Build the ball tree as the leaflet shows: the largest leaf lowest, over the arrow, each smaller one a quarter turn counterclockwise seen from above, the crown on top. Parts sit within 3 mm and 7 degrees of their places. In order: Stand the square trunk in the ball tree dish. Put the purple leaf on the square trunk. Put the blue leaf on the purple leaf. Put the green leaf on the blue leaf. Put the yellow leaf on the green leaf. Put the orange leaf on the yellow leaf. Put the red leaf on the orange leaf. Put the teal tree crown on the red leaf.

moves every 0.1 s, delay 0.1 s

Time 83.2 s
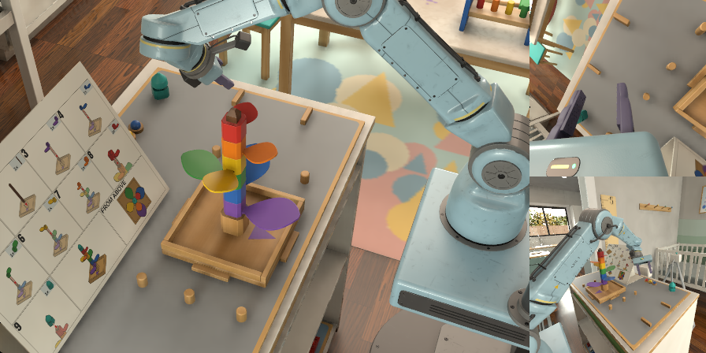C545 R487720533549577541544519412049e539654507

R485514520507472491500
R483514520507472491500
R480514519507473491500
R479514519507473491500
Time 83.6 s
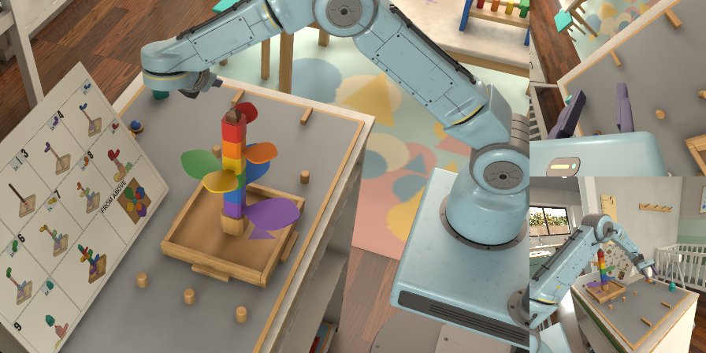C545 R480726542536565566578518440049e535658505

R477514518507472492500
R476513517506472492500
R475513517506471492500
R475513517506471492500e499505510
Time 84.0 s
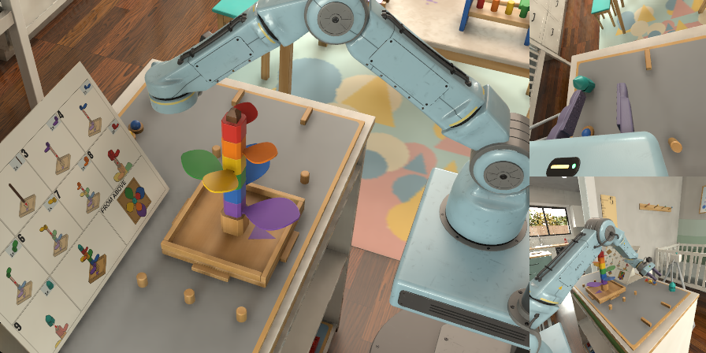C545 R470732550513555583597511478049e532661505

R475513517505472493500
R476513517503473495500
R480511514501476496500
R485509511500480498500
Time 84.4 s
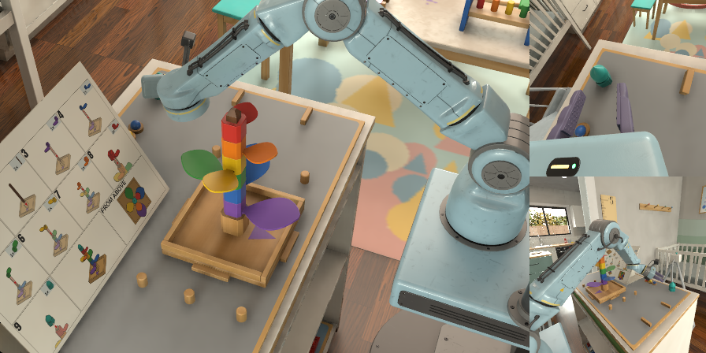C545 R459737558483549586598502518049e532663510

R491506507499486499500
R495503504499491499500
R498501502499495500500
R499501501499497500500
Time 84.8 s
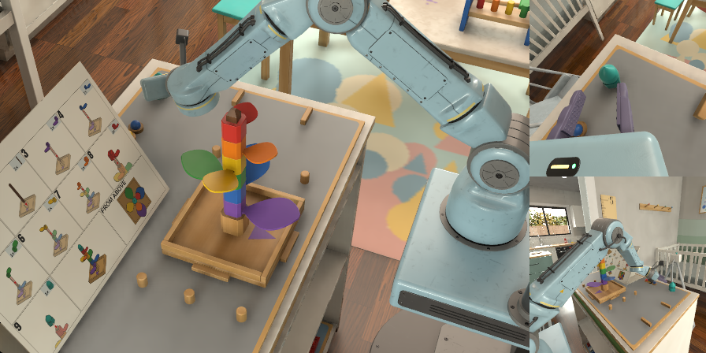C545 R455739561469550581593500536049e534662515

hold
hold
hold
R499505503
R498510508
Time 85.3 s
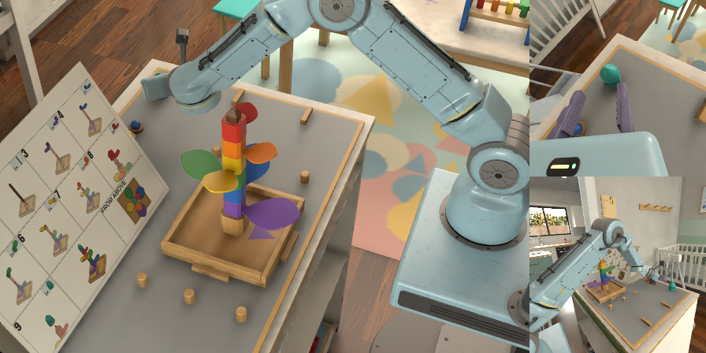C545 R455739561467550580593500538049e535662516

R497515512
R496517514
R495518514
R496517513
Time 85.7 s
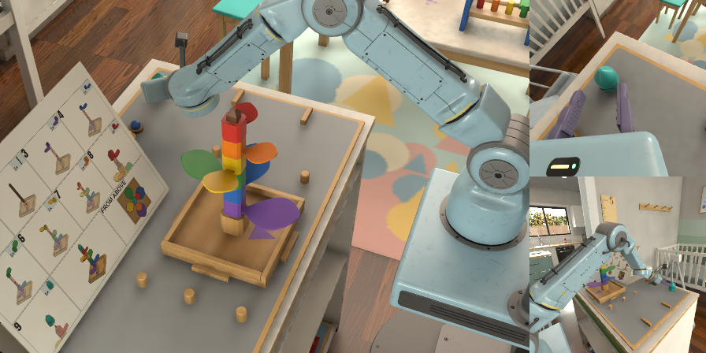C545 R454745566468550580593500538049e532667518

R496514510
R496512507e496511508
R495509506
R496508505
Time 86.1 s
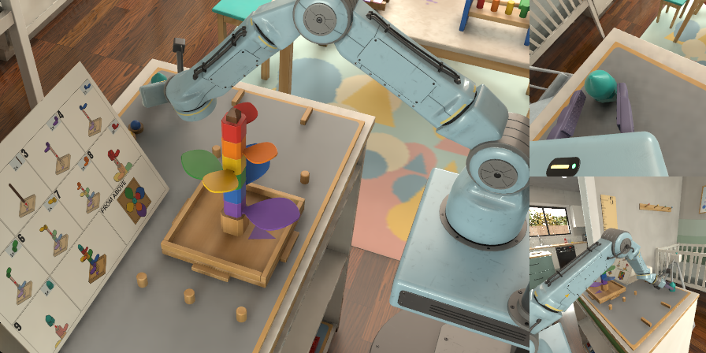C545 R452751570468550580593500538049e529672521

R497504502
hold
hold
R500500500500500500460
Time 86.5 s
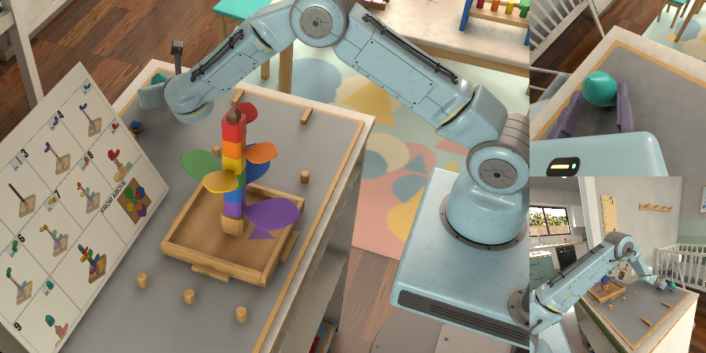C545 R451753572468550580593500538049e528675522

R500500500500500500460
R500500500500500500460
R500500500500500500464
hold
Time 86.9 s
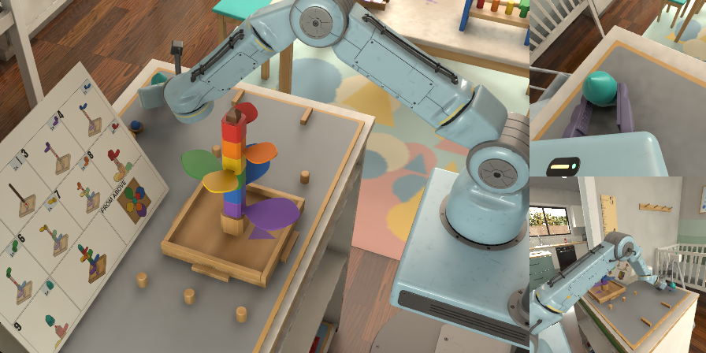C545 R451753572468550580593500538033e528675522

hold
hold
hold
R500493500
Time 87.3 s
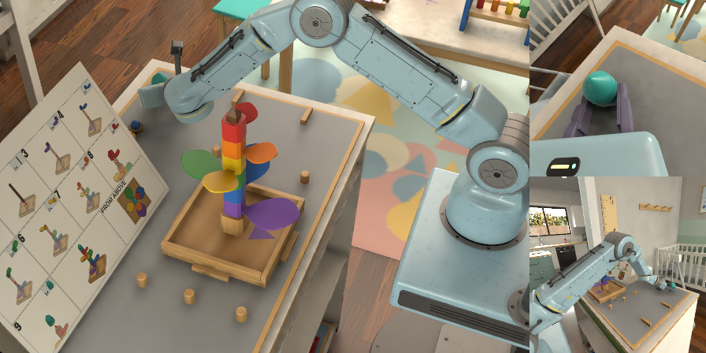C545 R451753572468550580593500538033e528675522

R500485500
R501479498500499500500
R501474495
R501468487499498500500
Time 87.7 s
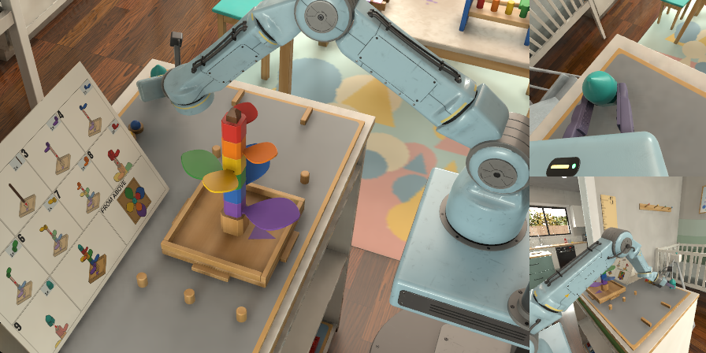C545 R451746571467550580592500538033e530671522

R501463478498496499500
R503460471498494499500e520469489
R504459466498494499500e522469488
R506462464498494499500e522471486
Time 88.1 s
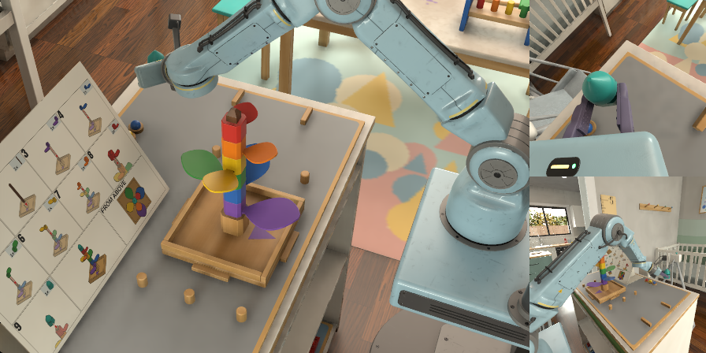C545 R452730561462552576589500545033e537660517

R506463461498493499500
R508464461498493499500
R508465461498493500500
R509466460498493500500
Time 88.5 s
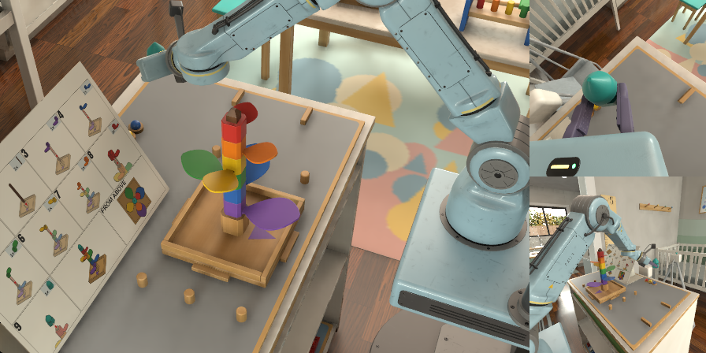C545 R455714544455555570584500554033e547647510

R510467459499493500500
R511467460499492501500
R512468459499492501500
R513469458499493501500
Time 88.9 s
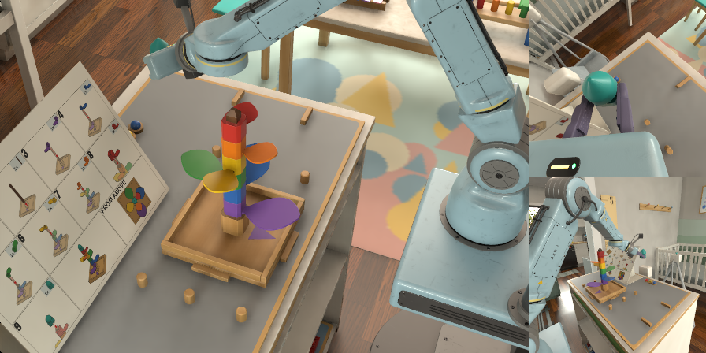C545 R460699526446556563577502564033e559637503

R513470458499493501500
R513470458499492501500
R514472457499491502500
R514474455500491502500
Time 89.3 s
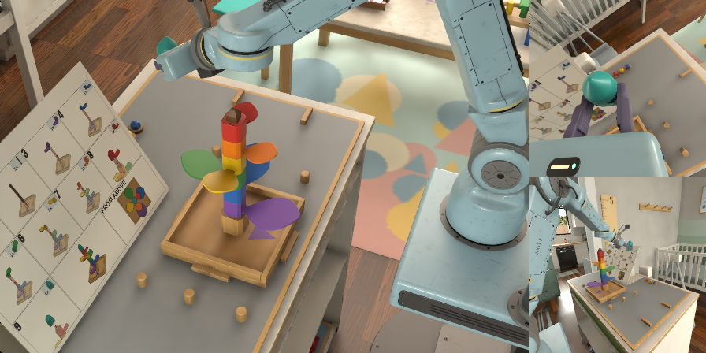C545 R466686507438555556569504572033e570630496

R515475455501491502500
R517479453501490502500
R518483453501489501500
R518488453502488501500
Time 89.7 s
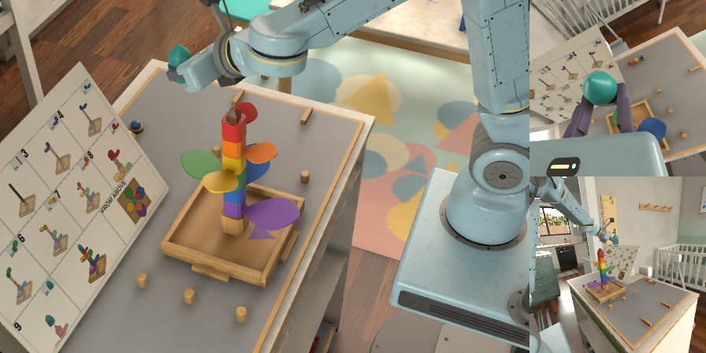C545 R473676486428552546557505582033e581625489

R519493454502488500500
R517498462503489500500
R514501472503491500500
R510503481502494500500
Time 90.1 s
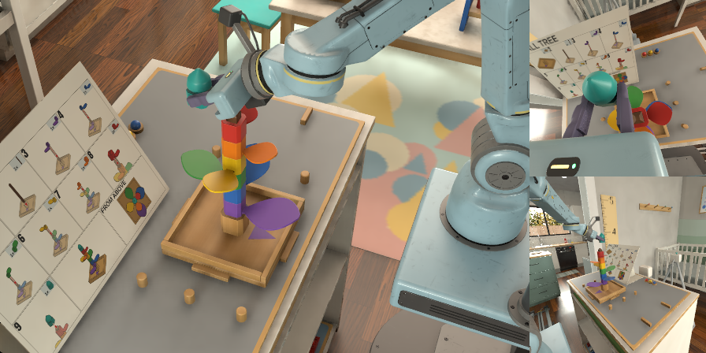C545 R481674468421550535542502591033e590623485

R507502488501496500500
R503502493
hold
R500500499
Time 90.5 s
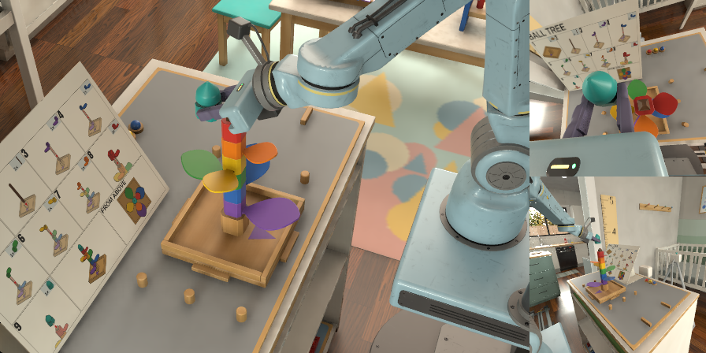C545 R483674463420550532537501593033e592623484

hold
hold
R505500505
R510500511
R515501517
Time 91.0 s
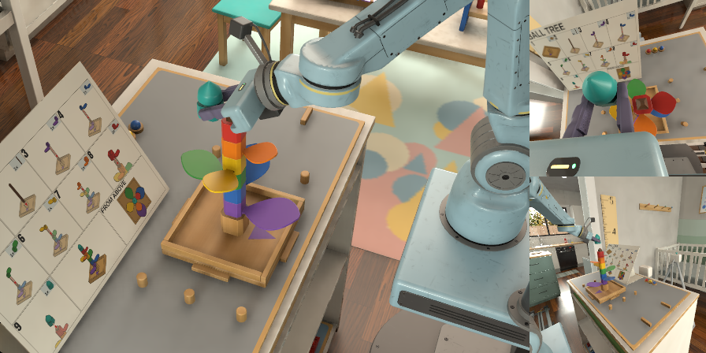C545 R485674465420550532538501593033e593622484

R517504519
R515507517500500499500
R511509512
R506511507
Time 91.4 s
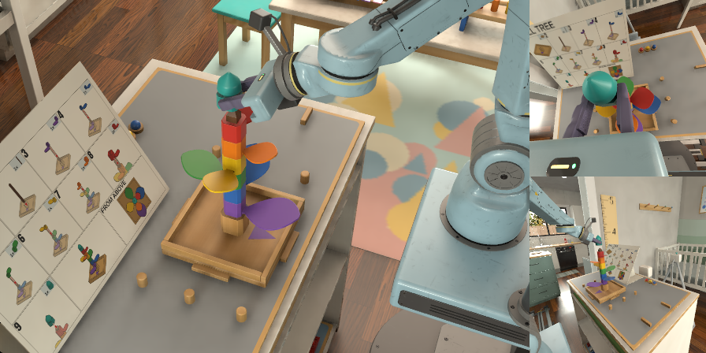C545 R491677472420550532537500593033e602621483

R503511503
R500511501
R500510501
R500509501
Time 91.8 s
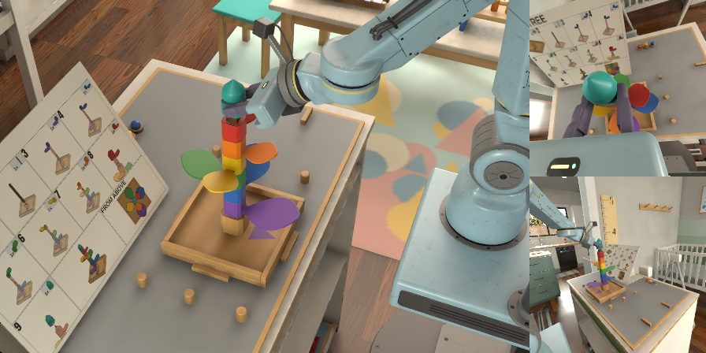C545 R492681473420551532538500593033e603621483

R499509501
R499509501
R500507501
R500504501
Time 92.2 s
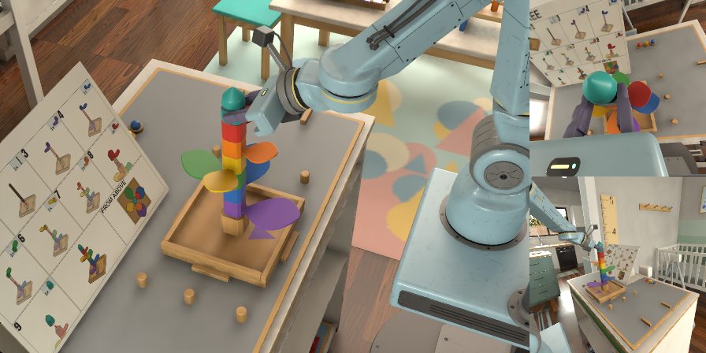C545 R492685474420550532537500593033e600621483

hold
hold
R500500500500500500500
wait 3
R499500500500500500516
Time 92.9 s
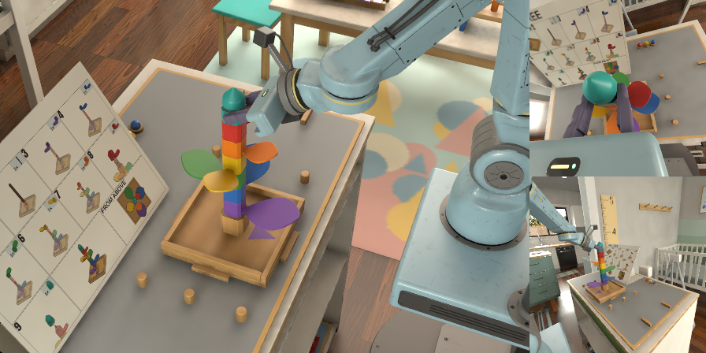C545 R492685474420550532537501593033e600621483

hold
R500500500
hold
R503499500
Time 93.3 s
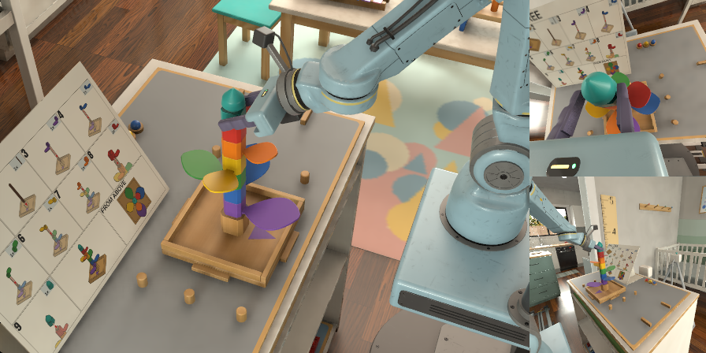C545 R492685474420550532537501593049e600621483

R508497500
R514494498
R518491495500500499500
R521485492
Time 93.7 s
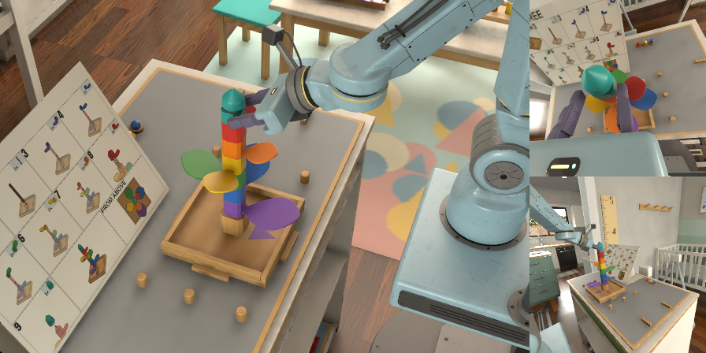C545 R496683473420550532537500593049e604621482

R525477490
R528472489
R527471490
R523474491
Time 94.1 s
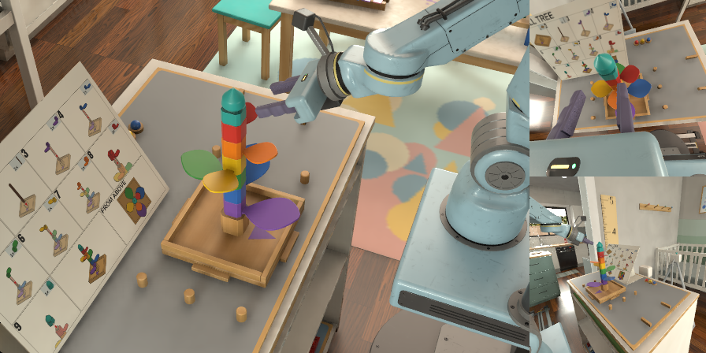C545 R508673469420550532537500593049e619621479

R517481493
R511488496
R504496498
hold
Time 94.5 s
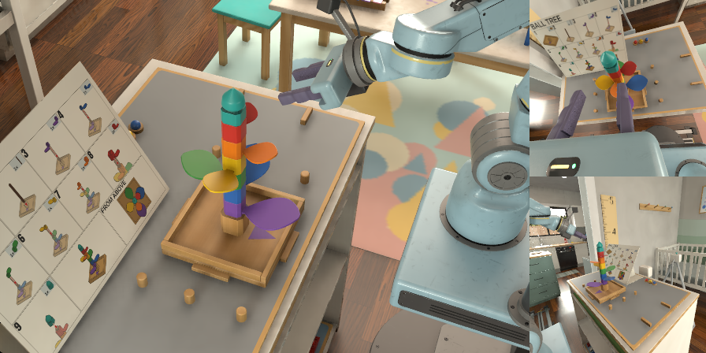C545 R514666466420551532537500593049e630623478

R500500500
hold
R500500500
hold
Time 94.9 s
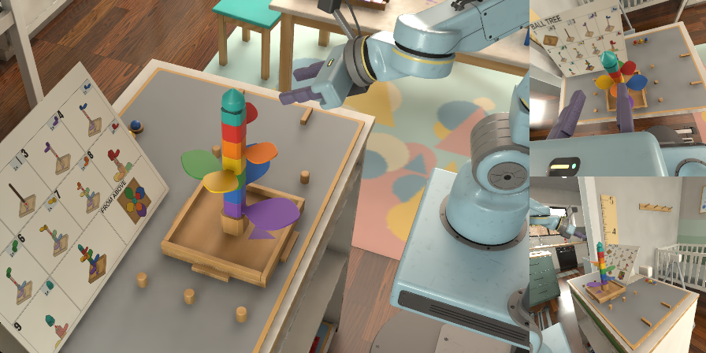C545 R514666466420551532537500593049e630623478

hold
hold
hold
hold
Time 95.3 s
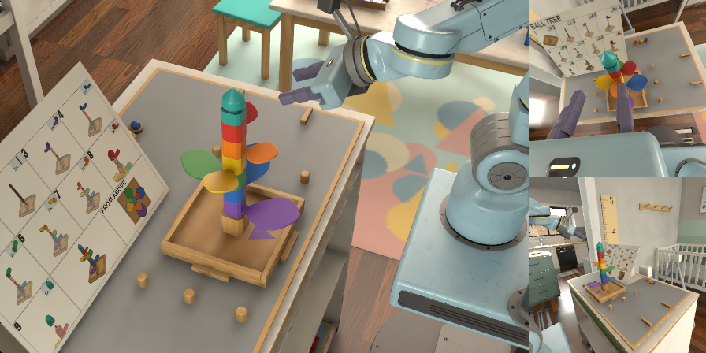C545 R514666466420551532537500593049e630623478

hold
hold
hold
hold
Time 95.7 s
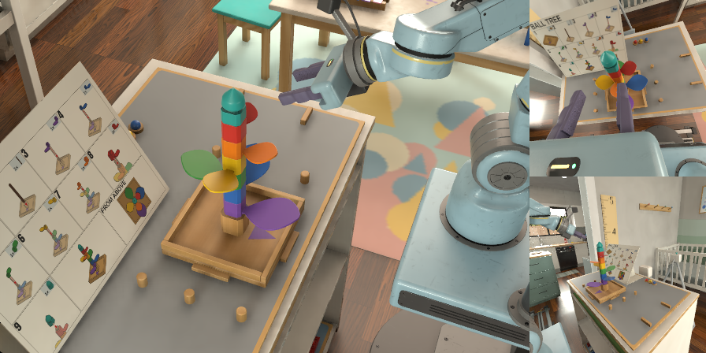C545 R514666466420551532537500593049e630623478

done
